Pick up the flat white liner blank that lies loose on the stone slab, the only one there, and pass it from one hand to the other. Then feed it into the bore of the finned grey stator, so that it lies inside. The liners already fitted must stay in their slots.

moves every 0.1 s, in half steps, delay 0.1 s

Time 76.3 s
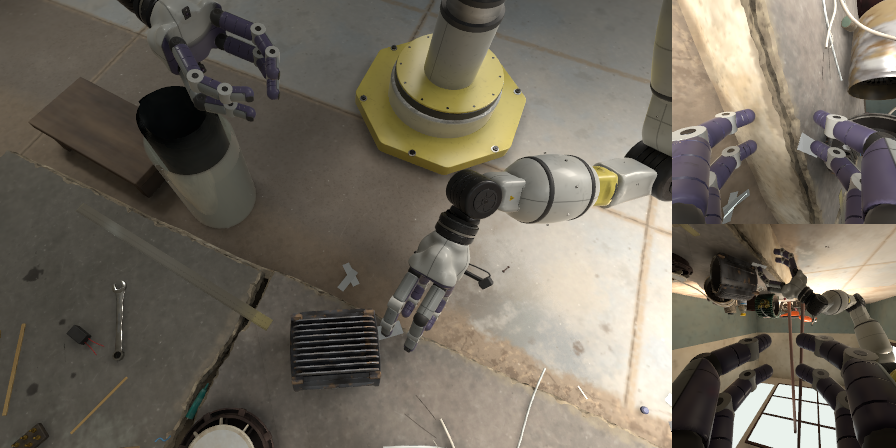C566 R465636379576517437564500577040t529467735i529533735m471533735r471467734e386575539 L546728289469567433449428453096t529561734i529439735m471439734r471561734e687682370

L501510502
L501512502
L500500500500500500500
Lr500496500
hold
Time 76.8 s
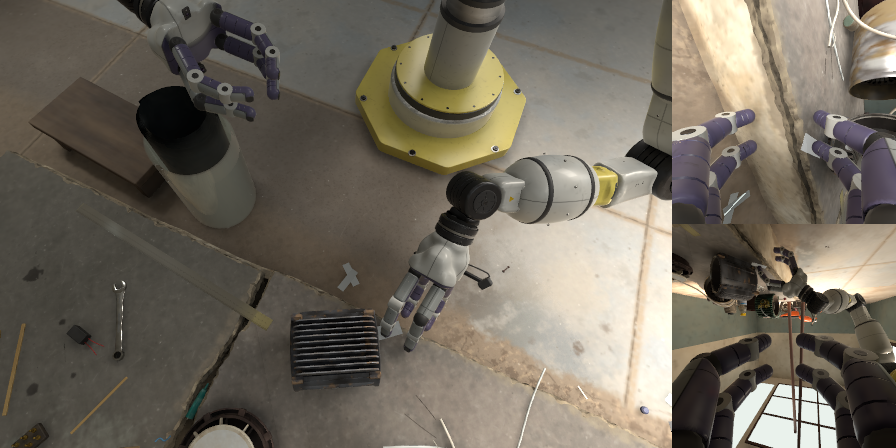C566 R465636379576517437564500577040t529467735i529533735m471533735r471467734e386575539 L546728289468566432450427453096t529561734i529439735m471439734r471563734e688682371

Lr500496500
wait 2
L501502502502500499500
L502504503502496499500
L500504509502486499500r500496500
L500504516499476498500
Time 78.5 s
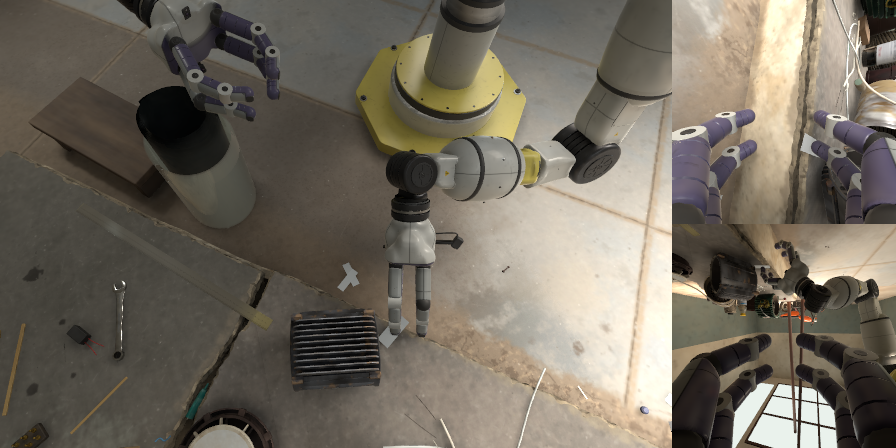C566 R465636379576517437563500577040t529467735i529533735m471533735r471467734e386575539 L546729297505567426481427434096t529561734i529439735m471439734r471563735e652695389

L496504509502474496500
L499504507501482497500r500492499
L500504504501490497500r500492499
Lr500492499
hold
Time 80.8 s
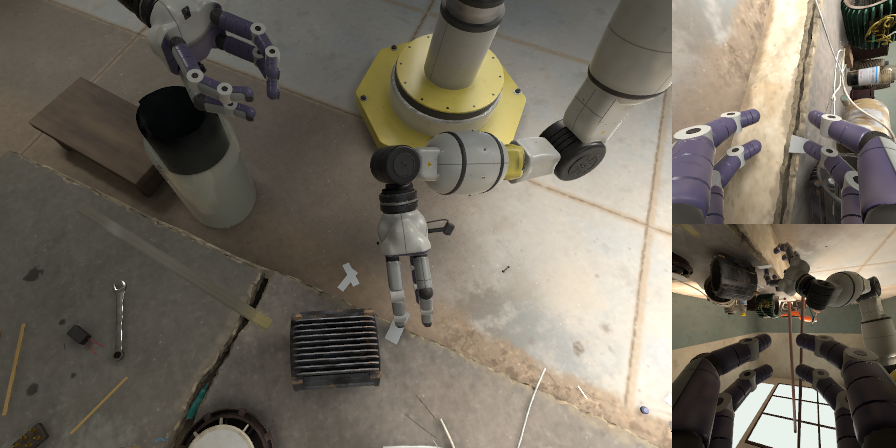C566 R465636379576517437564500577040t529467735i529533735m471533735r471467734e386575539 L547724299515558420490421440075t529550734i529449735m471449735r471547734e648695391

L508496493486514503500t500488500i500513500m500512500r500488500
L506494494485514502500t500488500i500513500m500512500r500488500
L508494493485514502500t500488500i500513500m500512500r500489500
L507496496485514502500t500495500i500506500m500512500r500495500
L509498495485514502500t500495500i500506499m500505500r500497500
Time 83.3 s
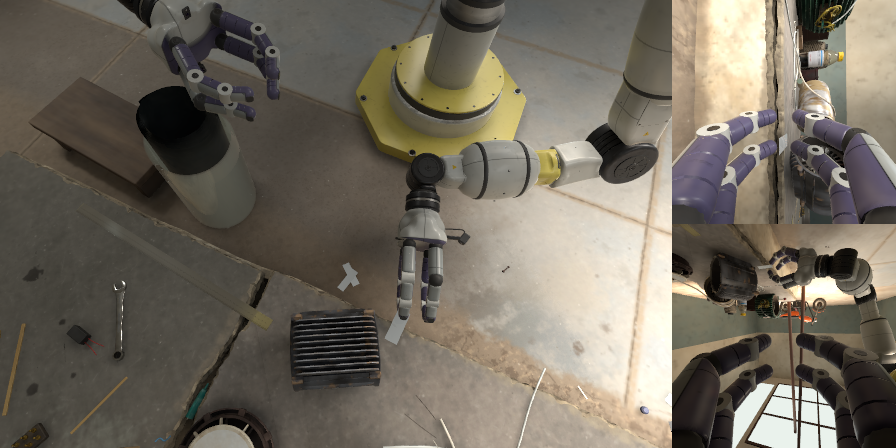C566 R465636379576518437564500577040t529467735i529533735m471533735r471467734e386575539 L549720296490519402490402482024t530525734i529475735m471475734r471524735e675692388

hold
Lt500496500i500505500m500504500r500495500
Lt500499500i500503499r500498499
Lt500496499i500507498m500506498r500494498
Lt500499500i500502500m500501500r500498500
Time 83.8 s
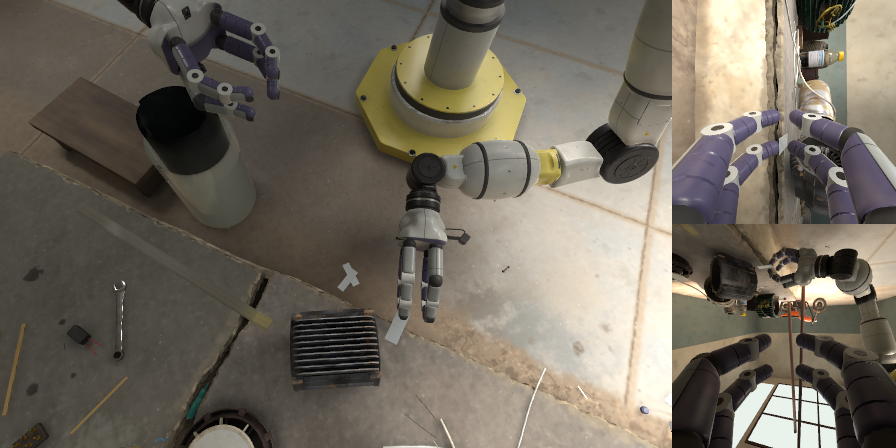C566 R465636379576517437564500577040t529467735i529533735m471533735r471467734e386575539 L549720296490520403490402481013t530520734i529481734m471480734r471519734e675692388

Lt500497499i500505499m500505499r500495499
Lt500497501i500503501m500502501r500498501
Lm500503501r500497501
Lt500497501i500503501m500503501r500497501
Lt500495500i500505500m500504500r500496500
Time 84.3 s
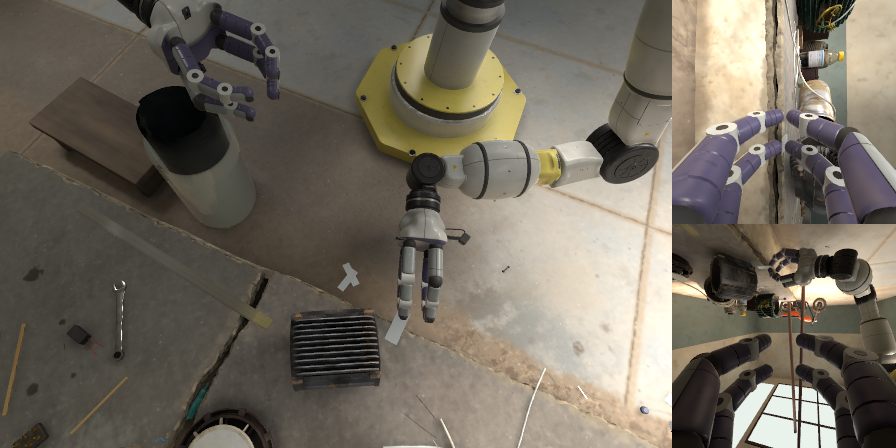C566 R465636379576517437564500577040t529467735i529533735m471533735r471467734e386575539 L549720296490520403490402481003t530516735i529487735m471485734r471514735e675692388

Lt500495500i500505500m500505500r500495500
Lt500495500i500505500m500505500r500495500
Lt500494500i500506500m500506500r500494500
Lt500493499i500506499m500508499r500493499
Lt500494497i500509496m500509496r500491496
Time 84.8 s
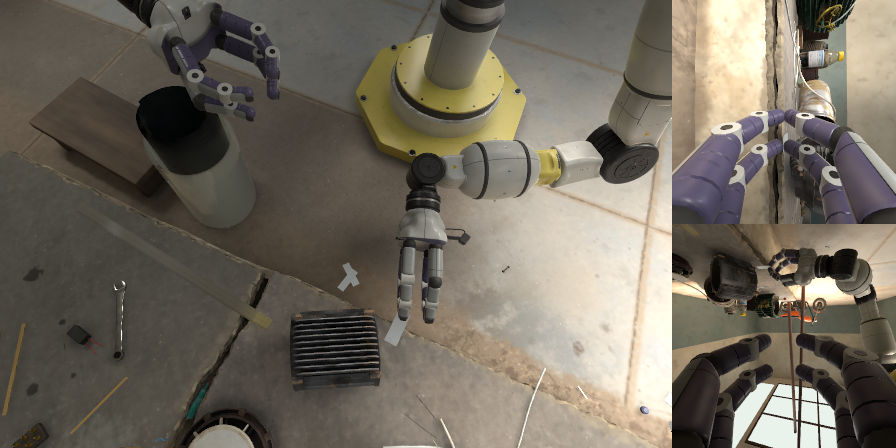C566 R465636379576517437564500577040t529467735i529533735m471533735r471467734e386575539 L549720296490520403490402481000t530511736i529489737m471487737r471512737e675692388

Lt500490495i500515493m500515493r500485493
Lt500486494i500520491m500520491r500480491
L501492502
L502478503
L503458505
L504444507
L507428505508500498500
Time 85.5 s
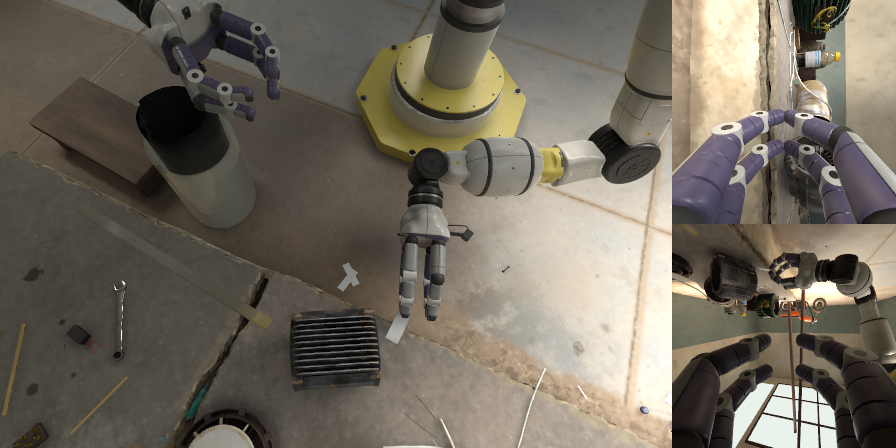C566 R465636379576517437564500577040t529467735i529533735m471533735r471467734e386575539 L549715297489520403489402481000t530510736i529490736m471487736r471511736e676692387

L512422500517500497500
L512436489527498499500
L513460479533498497500
L511478475535498496500
L511478475536500495500
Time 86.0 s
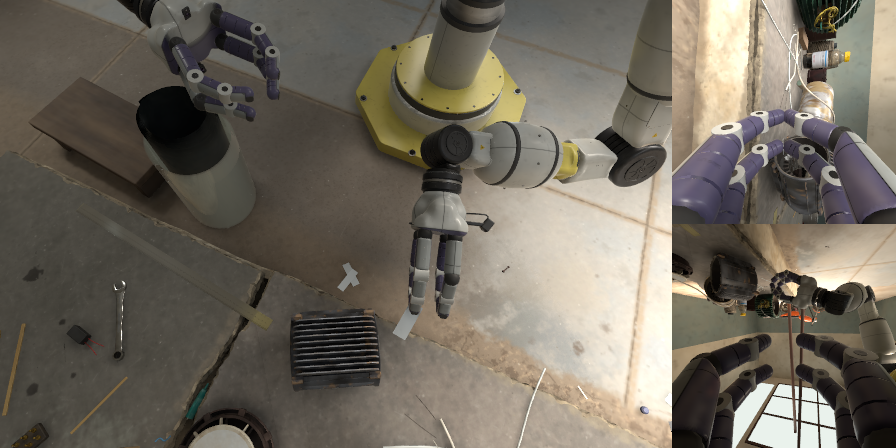C566 R465636379576517437564500577040t529467735i529533735m471533735r471467734e386575539 L553701295490541409487409461000t530510736i529490736m471488736r471511736e677691385

L509480476537500497500
L511480475538500499500
L512482477537500504500
L513480474536500507500m500519492
L514482476536500511500
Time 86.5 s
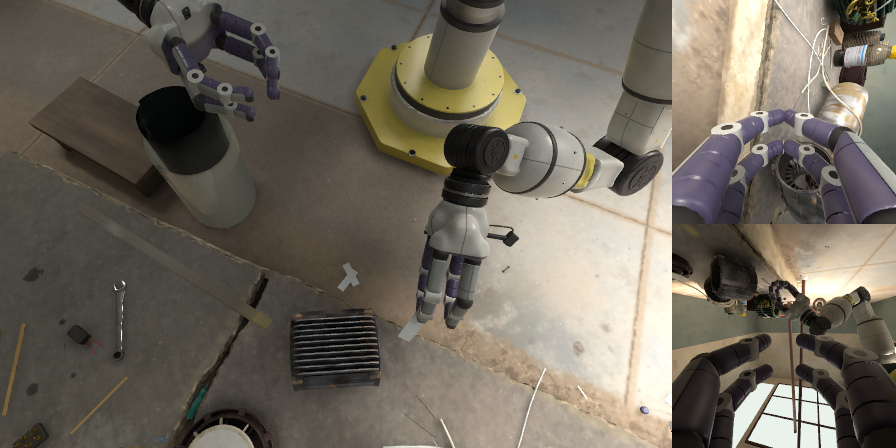C566 R465636379576517437564500577040t529467735i529533735m471533735r471467734e386575539 L555697290488568428487427433000t530510736i529490736m471488736r471511736e671689377

L512482477536502514500
L512482477535502517500
L514484476531502519500e487498489
L514486476531500522500e490500499
L513490479527500524500e495502503
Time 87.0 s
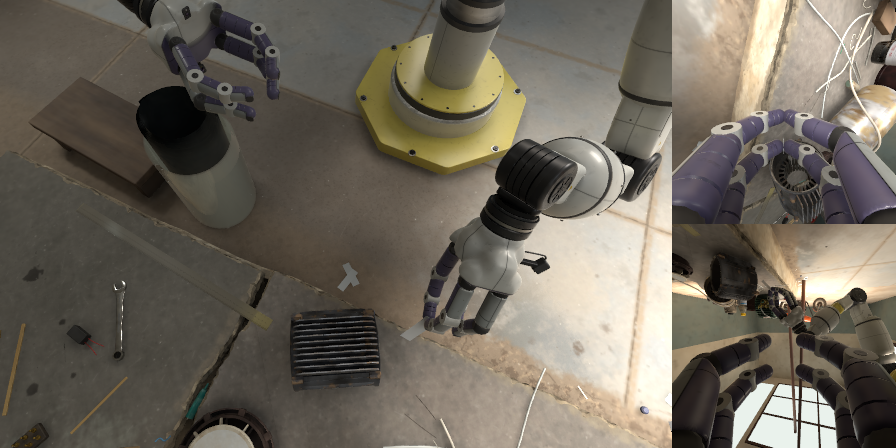C566 R465636379576517437564500577040t529467735i529533735m471533735r471467734e386575540 L558694286475584452494449414000t530510736i529490736m471488736r471511736e668688372

L513488479525500525500e500500504
L514492480526500526500e500504509
L514490480525500527500e500504512
L512492481523500528500e498506513
L513494483522498527500e497506511
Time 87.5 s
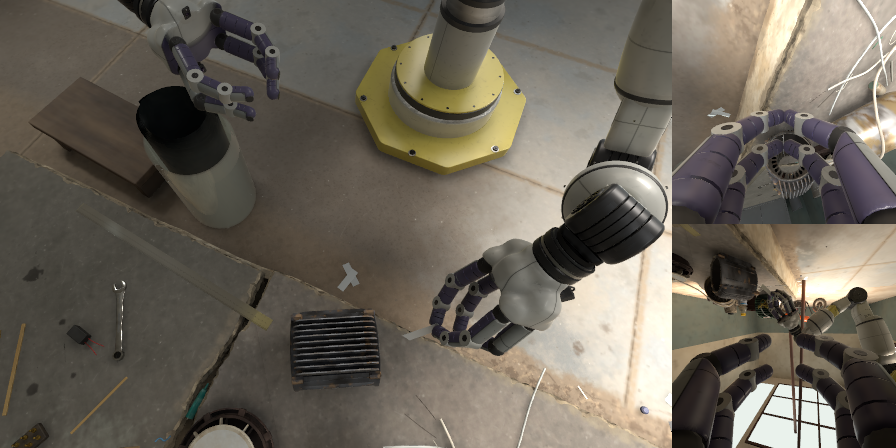C566 R465636379576518437564500577040t529467735i529533735m471533735r471467734e387575540 L560691282454585473502471404000t530510736i529490736m471488736r471511736e667688373

L512494481523498528500e493506508
L510496481523500528500e489504509
L504506482522500527500e484504509
L491528484520498523500e481508515
L477552488516498516500e477510520
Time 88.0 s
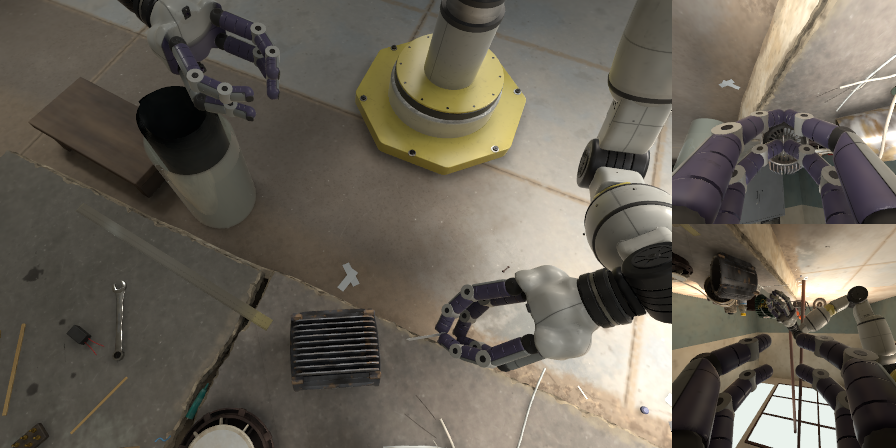C566 R465635379576517437564500577040t529467735i529533735m471533735r471467734e386575539 L562690278435575489507491401000t530510736i529490736m471488736r471511736e664689375

L470562492509498511500e478510522
L470552496e484508521
L478542498e489506518
L482532501
L491516500
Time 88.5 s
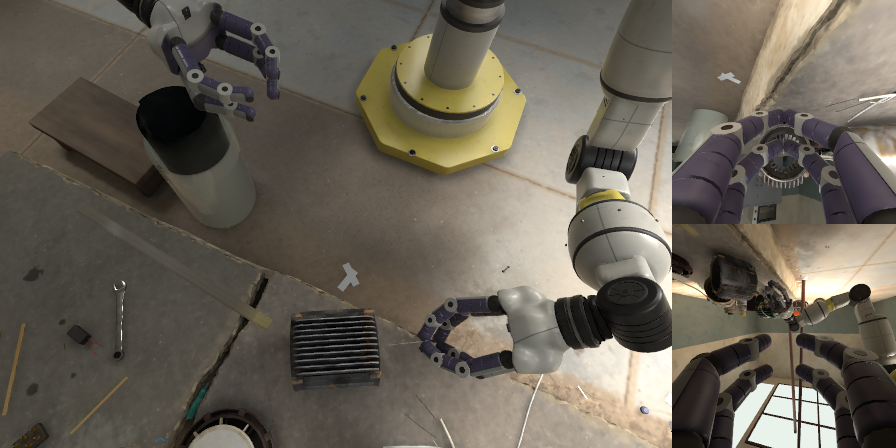C566 R465636379576518437564500577040t529467735i529533735m471533735r471467734e386575539 L555703276428569495507501400000t530510736i529490736m471488736r471511736e660691379

L496506500499498498500
hold
hold
hold
hold
hold
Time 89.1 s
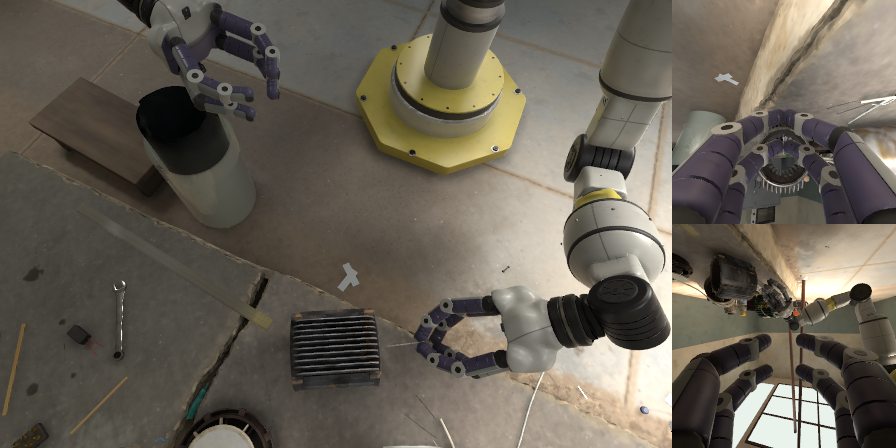C566 R465636379576517437564500577040t529467735i529533735m471533735r471467734e386575539 L554705276429570494508500400000t530510736i529490736m471488736r471511736e659692380

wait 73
L486502499499502507500
L470504496502504515500
L454506496503506521500
L446504494500506525500e464504509
L440506495501506527500e456504511
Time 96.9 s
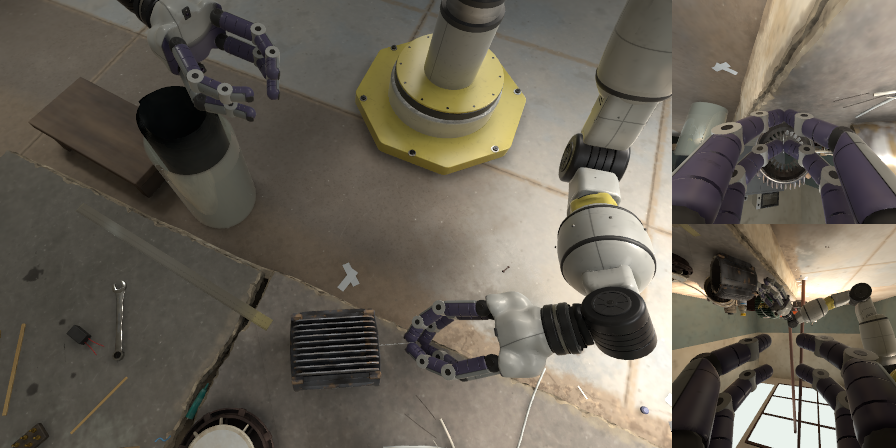C566 R465636379576517437564500577040t529467735i529533735m471533735r471467734e386575539 L547705276421562498504502400000t530510736i529490736m471488736r471511736e656692380

L437508494502506529500e453504511
L437506494501506530500
L437506494501506527500
L442506499502504520500
L448504502504502511500
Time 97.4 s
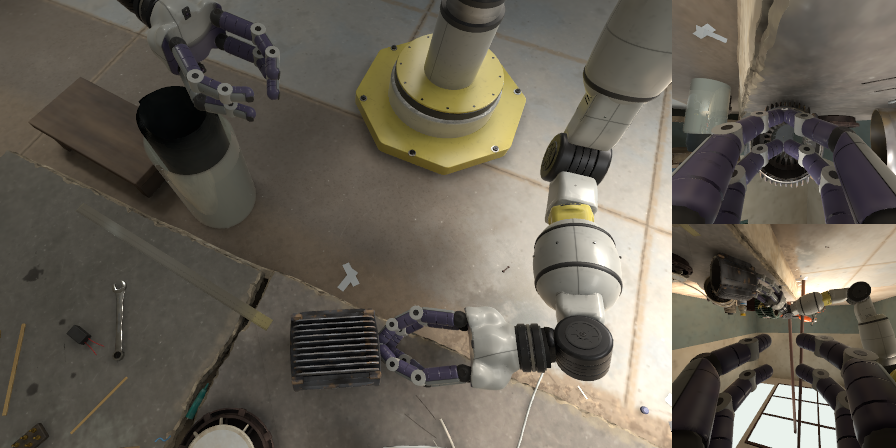C566 R465636379576518438563500577040t529467735i529533735m471533735r471467734e386575539 L530705274409541506496504400000t530510736i529490736m471488736r471511736e645692380

L459504505503500505500
L465502504504500502500
L476502502503500501500
L484502500i500519492
L491500500500500500500t500491496i500513494m500514494r500486494
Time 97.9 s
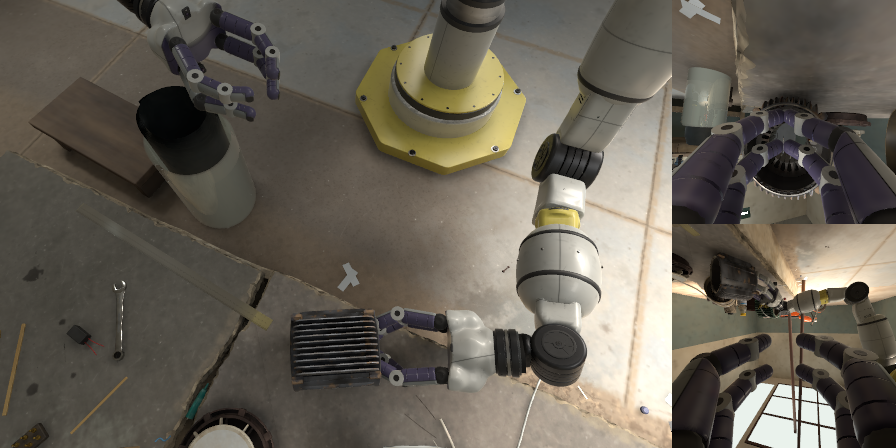C566 R465636379576517437563500577040t529467735i529533735m471533735r471467734e386575539 L521706275407537508494507400000t530510736i529490736m471488736r471511736e639690378

Lt500499498i500503497m500504497r500496497
Lt500505499i500496498m500498498r500503498
Lt500505499i500495498m500497498r500504498
Li500496500r500505499
Lm500498500r500503500
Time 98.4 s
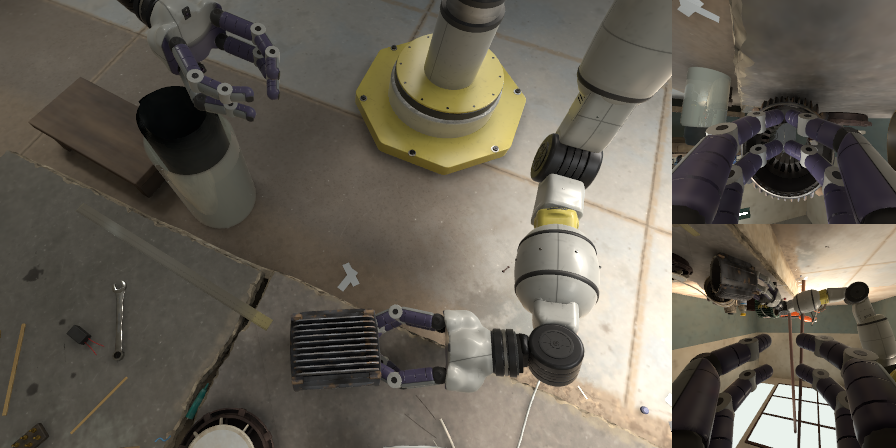C566 R465636379576517437564500577040t529467735i529533735m471533735r471467734e386575539 L520706275407537508494507400003t530515735i529486734m471486734r471514734e638690378

hold
Lr500500501
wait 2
L509500500e498502505
L520498498499498498500
L531498498500496496500
L534498499502496495500
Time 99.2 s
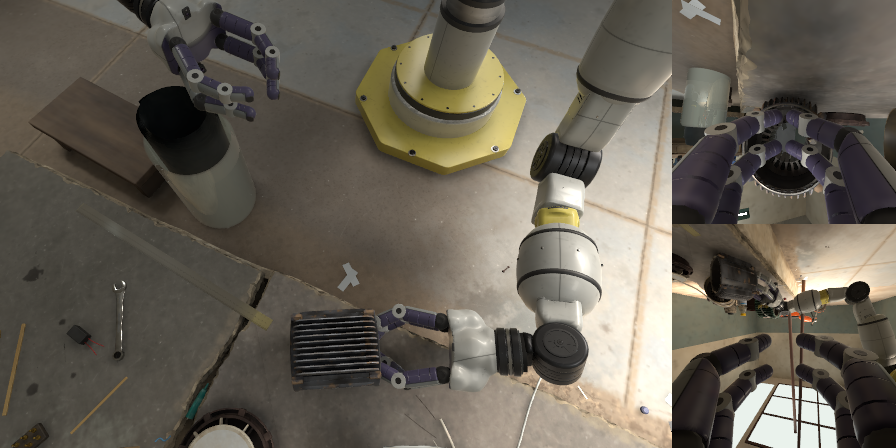C566 R465636379576517437564500577040t529467735i529533735m471533735r471467734e386575540 L523706275407537507495506400005t530515735i529485735m471485734r471515735e638691379

L532502500505496488500
L526502501508498482500t500501500i500499500m500499501r500501500
L516504505512498472500
L508508507516498468500t500501500m500499500e501484461
L503510510518500467500e492480454
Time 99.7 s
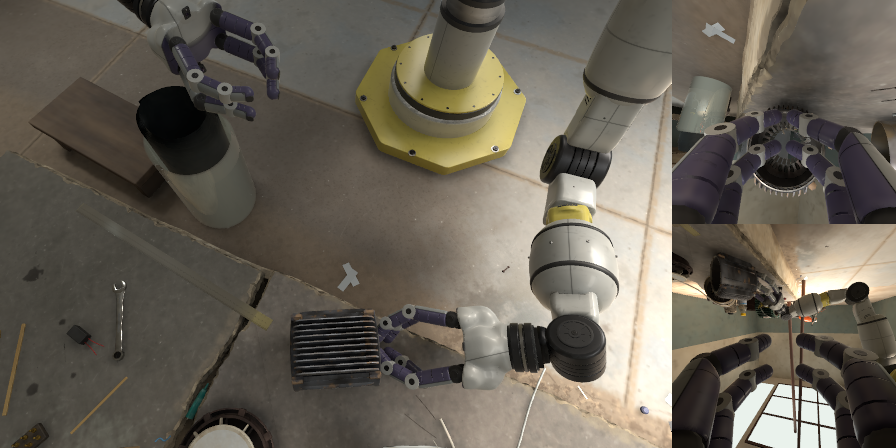C566 R465636379576517437564500577040t529467735i529533735m471533735r471467734e386575540 L530707275414551507501514401006t530516735i529484735m471483735r471516735e644691378

L504508507518500467500e487476450
L505510504518500467500e486476448
L500508504516500472500
L491508505518502483500
L482504505517502493500
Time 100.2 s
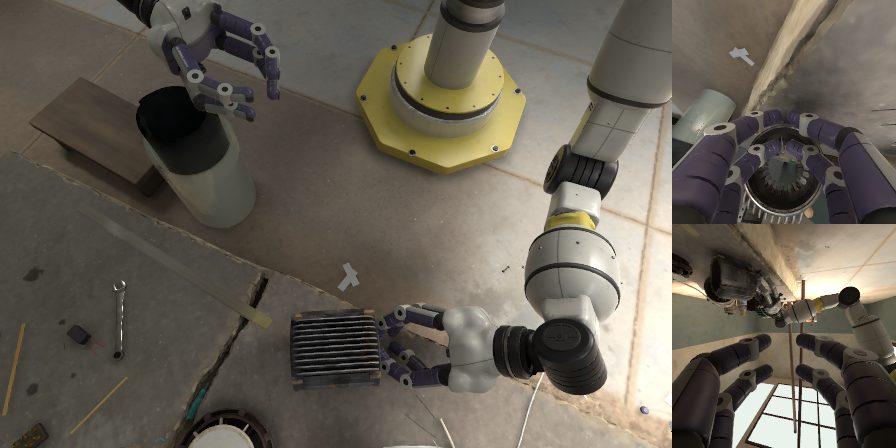C566 R465636379576517438563500577040t529467735i529533735m471533735r471467734e386575539 L531711278430570515508528404007t530516735i529484735m471483734r471516735e641686367

L480502502513502499500
L485502502510500501500
L491500500
hold
L499500503500500500500
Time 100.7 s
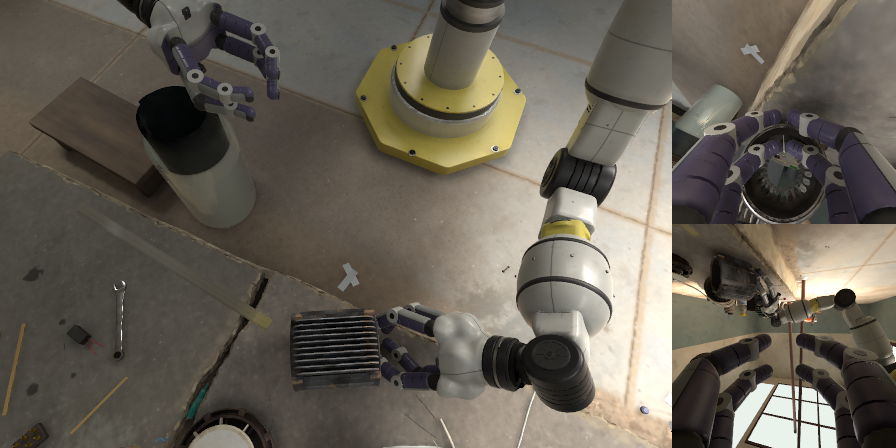C566 R465636379576517437563500577040t529467735i529533735m471533735r471467734e386575539 L527711278430568522507537408007t530516735i529484735m471483734r471516735e636683362

hold
hold
L495502498
L490502499
L486502499
L483502498
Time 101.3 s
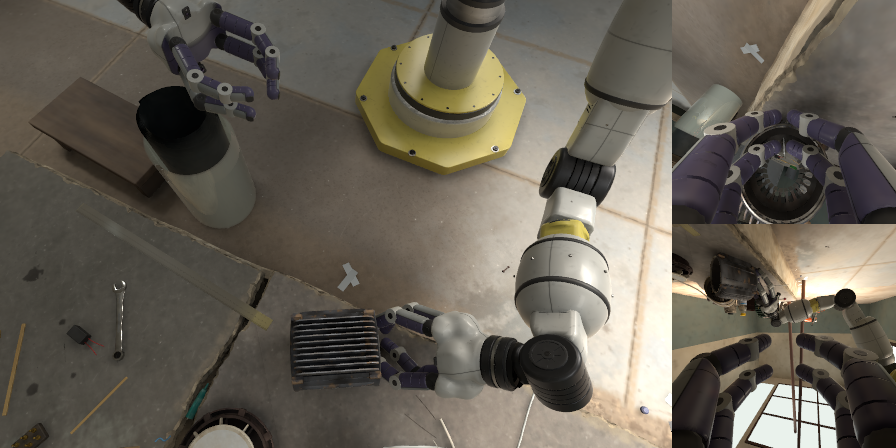C566 R465636379576517437564500577040t529467735i529533735m471533735r471467734e386575539 L526711278430568522507538408007t530516735i529484735m471483734r471516735e636683362

L483502498
L486500499
L488500500
L491500500t500501500
hold
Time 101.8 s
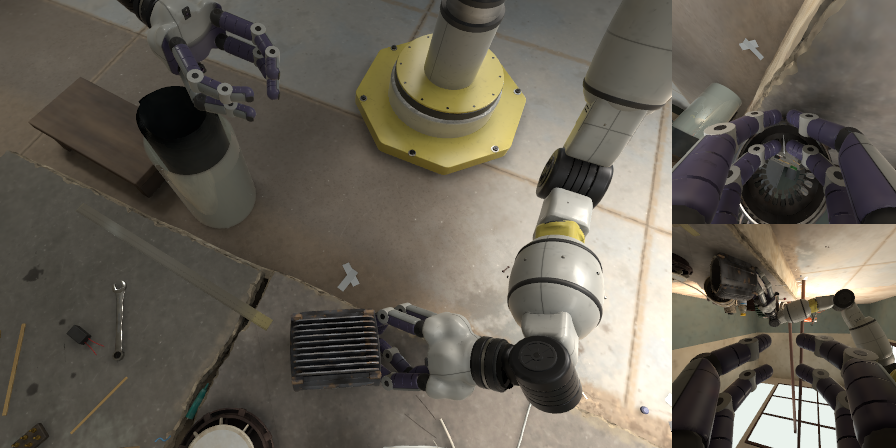C566 R465636379576517437564500577040t529467735i529533735m471533735r471467734e386575539 L523711278430568522507538408007t530516734i529484735m471483734r471516735e634682361

hold
L499500498t500496501i500506500m500504501r500494500
hold
Lt500495500i500506500m500505500r500494500
Lt500494499i500506499m500507499r500494499
